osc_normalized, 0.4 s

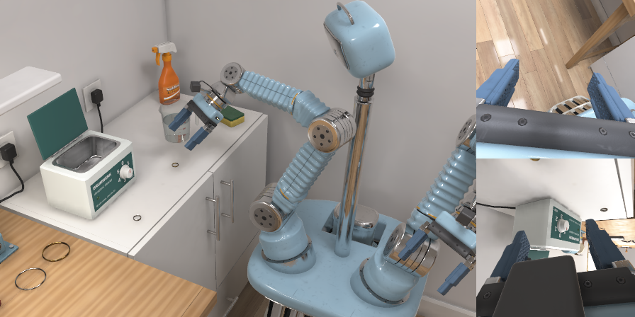R 128 -463 125, 58 -48 -66, 45 86 -23, 79. L 351 254 114, 61 -42 -68, -48 -87 11, 94. Camera 1245 274 921, -75 -37 -55, -45 89 0

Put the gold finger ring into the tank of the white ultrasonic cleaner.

[-0.033, -0.044, -0.027, -0.305, 0.499, 0.351, -0.52, 0.000, 0.000, 0.000, 0.000, 0.000, 0.000, -1.00]
